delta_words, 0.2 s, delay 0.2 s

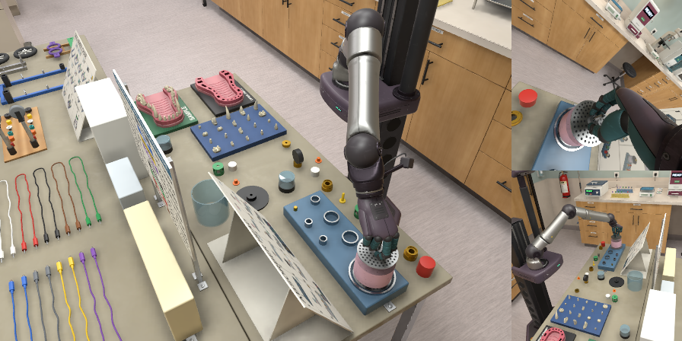R 252 768 559, 0 100 -1, 26 -1 -96, 13, tips 16 32 124, 24 59 125, 6 60 125, -10 43 56, -22 42 51. Base. Camera 923, -3 67 74, 100 5 0

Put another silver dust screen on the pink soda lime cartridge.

R down 12 tipaway 0 close 13t501513496i498492497m500493497r500499500l501499500 B500500500
